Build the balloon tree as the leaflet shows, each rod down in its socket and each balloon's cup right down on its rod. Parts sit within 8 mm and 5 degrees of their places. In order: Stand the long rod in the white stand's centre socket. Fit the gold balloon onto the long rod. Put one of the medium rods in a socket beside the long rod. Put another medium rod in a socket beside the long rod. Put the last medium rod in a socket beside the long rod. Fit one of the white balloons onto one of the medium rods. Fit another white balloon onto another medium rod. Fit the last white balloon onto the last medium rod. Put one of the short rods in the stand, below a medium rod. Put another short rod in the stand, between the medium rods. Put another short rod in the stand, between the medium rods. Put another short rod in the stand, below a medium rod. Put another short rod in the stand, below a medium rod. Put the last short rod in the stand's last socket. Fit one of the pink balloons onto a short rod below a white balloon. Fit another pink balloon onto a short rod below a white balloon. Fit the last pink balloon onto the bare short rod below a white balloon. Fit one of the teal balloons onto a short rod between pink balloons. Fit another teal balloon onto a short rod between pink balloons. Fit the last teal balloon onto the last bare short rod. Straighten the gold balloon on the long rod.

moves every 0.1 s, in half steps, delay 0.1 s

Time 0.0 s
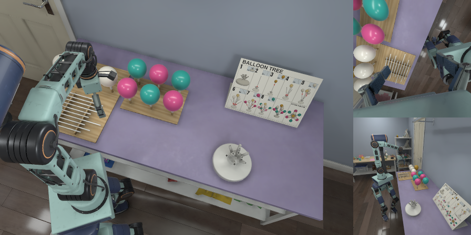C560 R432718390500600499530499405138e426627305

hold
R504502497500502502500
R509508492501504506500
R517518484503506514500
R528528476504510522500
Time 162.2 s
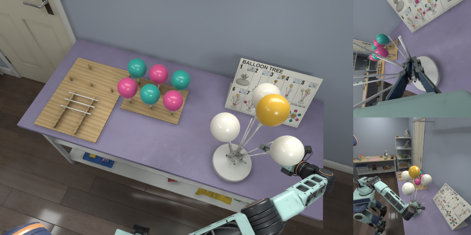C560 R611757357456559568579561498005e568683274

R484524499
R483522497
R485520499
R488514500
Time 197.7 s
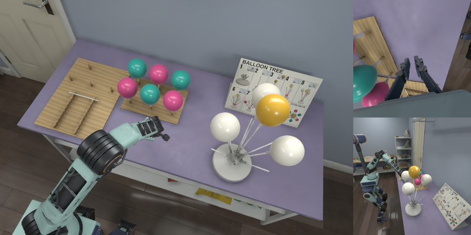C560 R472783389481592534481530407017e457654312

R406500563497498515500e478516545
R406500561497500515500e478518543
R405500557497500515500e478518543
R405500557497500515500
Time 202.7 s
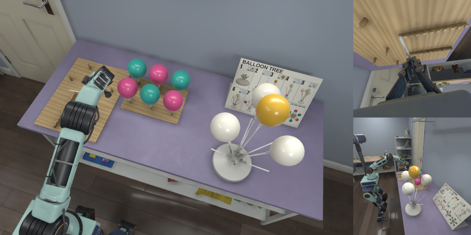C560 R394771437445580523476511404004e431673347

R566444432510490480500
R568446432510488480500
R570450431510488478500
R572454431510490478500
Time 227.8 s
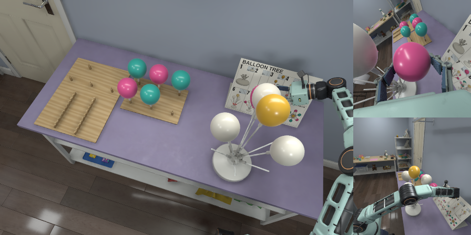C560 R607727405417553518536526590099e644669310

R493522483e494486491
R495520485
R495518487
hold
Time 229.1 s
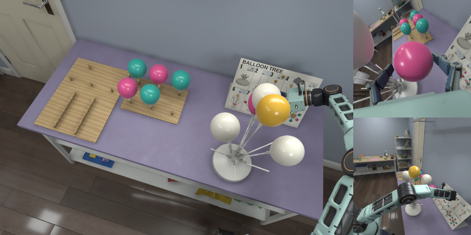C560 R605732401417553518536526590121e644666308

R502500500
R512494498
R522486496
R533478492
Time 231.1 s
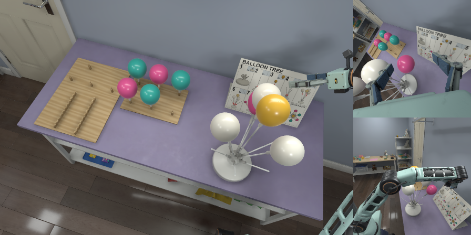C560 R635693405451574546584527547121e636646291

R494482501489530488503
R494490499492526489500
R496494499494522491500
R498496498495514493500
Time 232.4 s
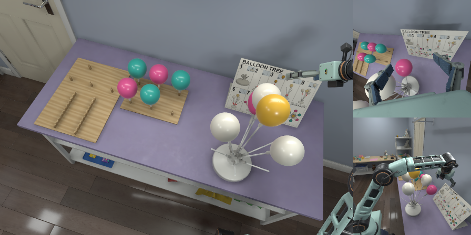C560 R634688405475583550597519516124e624641287

B500506500
B500508500
B500511500
B500513500
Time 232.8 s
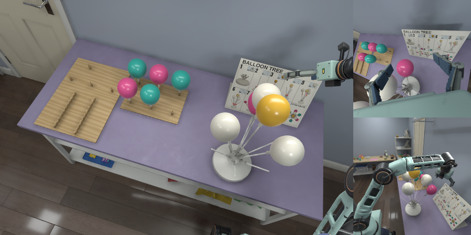C560 R631688406475583550597519516124e622641288

B500514500
B500516500
B500518500
B500520501
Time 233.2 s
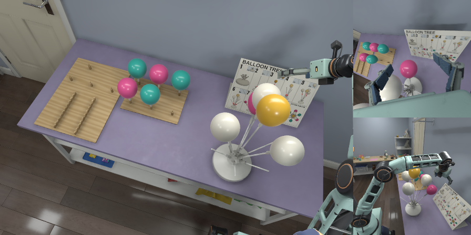C560 R625688408475583550597519516124e616641290

B500521501
B500523500
B500524500
B500526500
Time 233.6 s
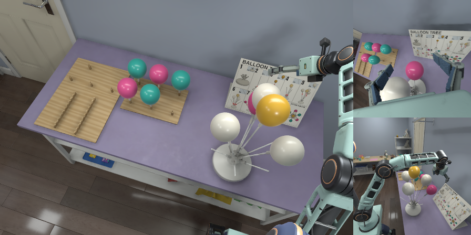C560 R616688411475583550597519516124e607641293

B500527500
B500529500
B500530501
B500531501
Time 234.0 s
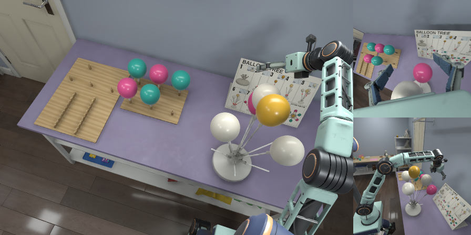C560 R605688415475583550597519516124e596641296

B500533500
B500534500
B500535500
B500536501
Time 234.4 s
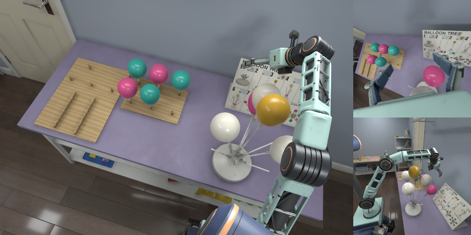C560 R591689419475583550597519517124e582641301

B500537501
B500537500
B501538500
B501538501
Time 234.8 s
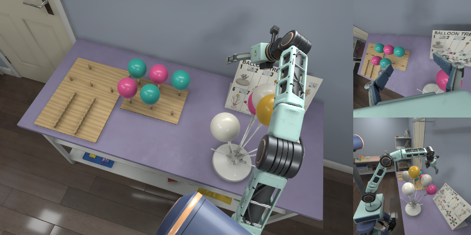C560 R575689424475583549597519517124e567641306

B500539501
B500540500
B500540500
B500540500
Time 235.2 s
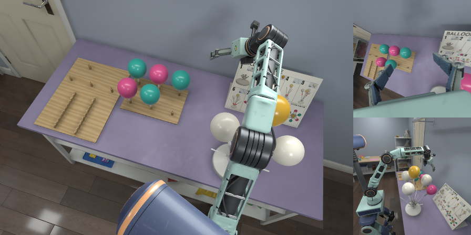C560 R559688429475583549597519517124e550641311

B500540501
B500541501
B500540500
B500540500
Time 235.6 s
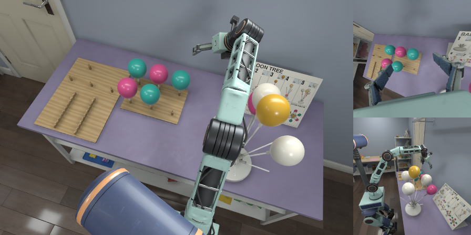C560 R541689434475583549597519517124e533641316

B500540500
B500540501
B500540501
B500540501
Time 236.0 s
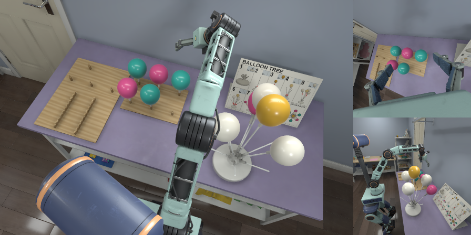C560 R524689440475583549597519517124e516641321

B500538500
B500537500
B500537500
B500536500
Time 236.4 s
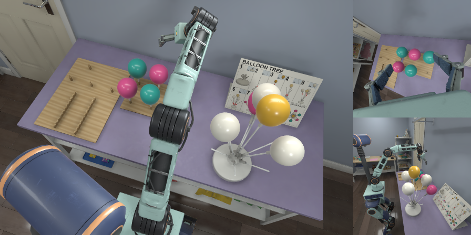C560 R510689444475583549597519517124e500641327

B500535501
B500533501
B500533500
B500532500
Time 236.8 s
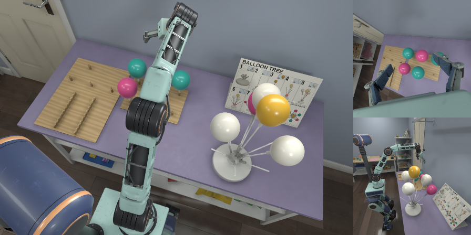C560 R493689449474583549597519517124e485641331

B500531500
B500529500
B500528500
B500527501
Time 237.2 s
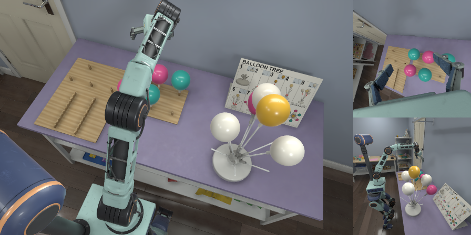C560 R480689453475583549597519517124e472641335

B500525501
B500523500
B500521500
B500520500
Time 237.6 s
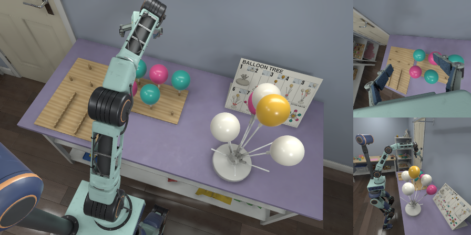C560 R469689457474583549597519517124e461641338

B500518500
B500516500
B500514501
B500513501
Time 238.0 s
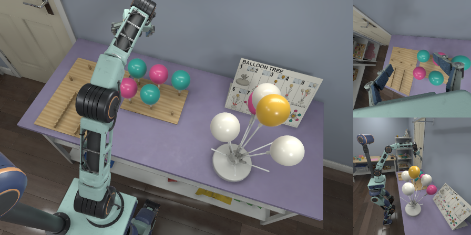C560 R461689459474583549597519518124e454641341

B500511500
B500509500
B500507500
B500505500
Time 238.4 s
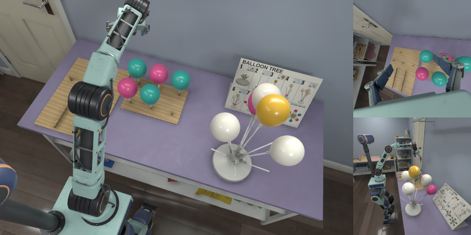C560 R456689460474583549597519518124e449641342

B500503500
hold
hold
hold
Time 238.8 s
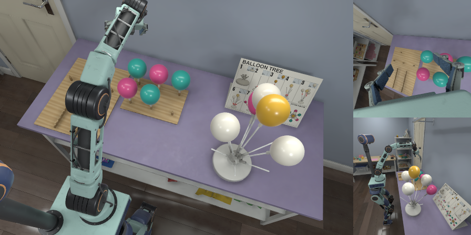C560 R455689461474583549597519518124e448641343

R497504494498504498500
R494508489497508496500
R488514482495514493500
R485520474490522490500
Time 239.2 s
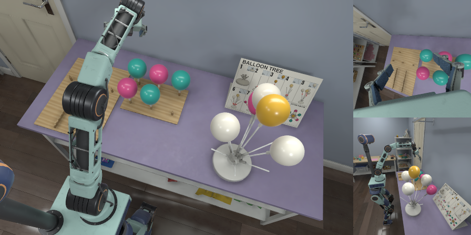C560 R454690459478584549598518513124e446640341

R484528470489528486500
R481534467489530484500
R481536467487530484500
R482540471487530484500
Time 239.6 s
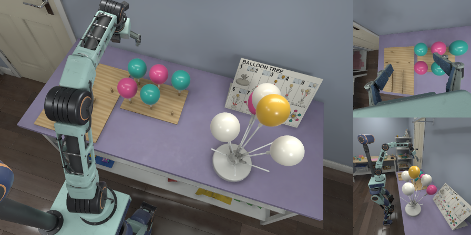C560 R451696452497589545599508491124e438636335

R481546477488530482500
R482550479488532482500
R480556481490532482500
R483560487492532481500
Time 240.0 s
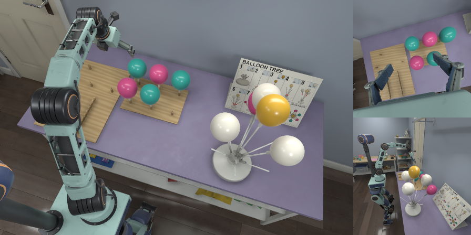C560 R447706447518592535595493468124e431636334

R482564489492532481500
R482568493492530481500
R485572495494530481500
R485576495494532481500
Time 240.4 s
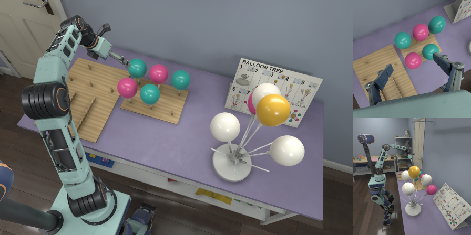C560 R443720445538589524583478448124e421640341

R483582495496532480500
R485584499498530480500
R487588496498528480500
R487590496499528482500
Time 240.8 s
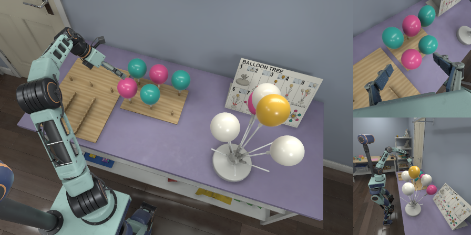C560 R440736444554584512566467433124e409651352

R489580496499526484500
R491564498499520486500
R493544497500514490500
R498528498499508496500
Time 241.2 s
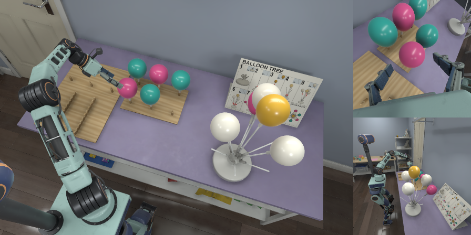C560 R437754444566575499546458422124e400667362

R500512498500502498500
hold
hold
hold
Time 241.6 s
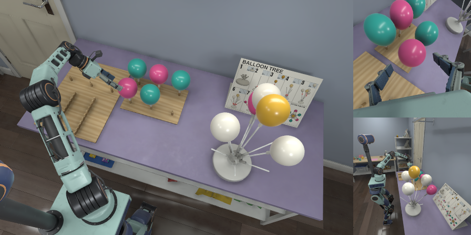C560 R437756443567574497543458421124e398671364

hold
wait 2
R515510501498498500500
R529522505
R544536504498498500500
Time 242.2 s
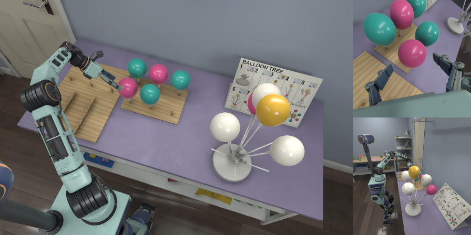C560 R439758444567574497544457421124e399671364

R547546501498498498500
R543544500
R533534500
R518520499
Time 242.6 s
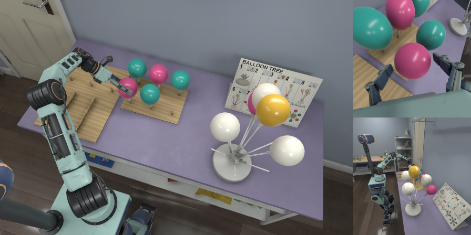C560 R449767444568574497545456422124e401674368

R508508500
hold
R500502500
R500500500500500500472
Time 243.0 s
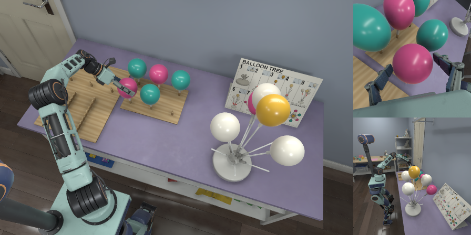C560 R450769444568574497545456422124e402675368

R500500500
R500500500
hold
hold
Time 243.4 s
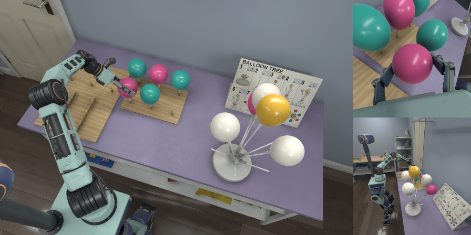C560 R450769444568573497545456422105e402675368

hold
R500500500
R500488498502502502500
R500474498503504504500
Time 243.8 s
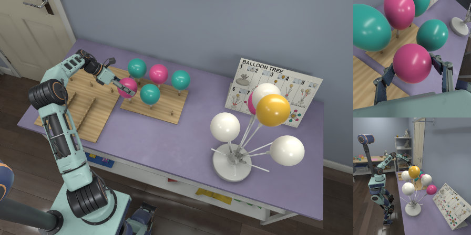C560 R450769444567574497545456422101e402675368

R500458500502502502493
R502446498500500500504
R506430487500502500500
R513418473500504502500
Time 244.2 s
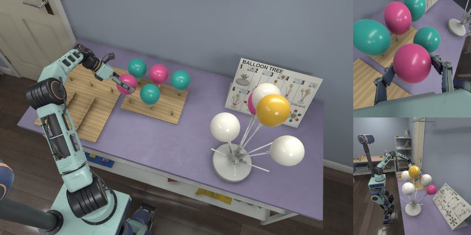C560 R450758443567575497544458421100e403670366

R524414457500508502500
R535418440502510502500
R541428429502512502500
R544436422502512502500
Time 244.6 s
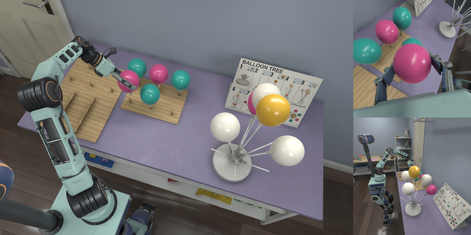C560 R456741433565576496541461418099e407656356

R552442419502514500500
R553450418504514497500
R557456418503514495500
R561458415505516493500
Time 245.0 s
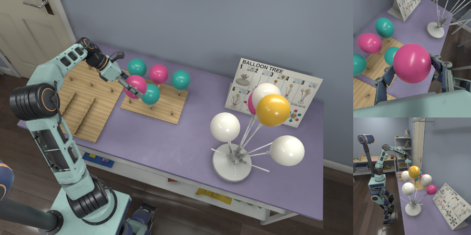C560 R467728415565576492533463413099e413642341

R563464416504518491500
R566470418506518489500
R570476417505518485500
R573480415507518482500
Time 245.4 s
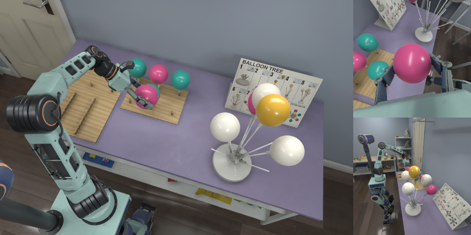C560 R481721396568572488520466408099e420634327

R574484417506518480500
R578488418508520478500
R578494420507522474500
R579500422507524472500e500500498
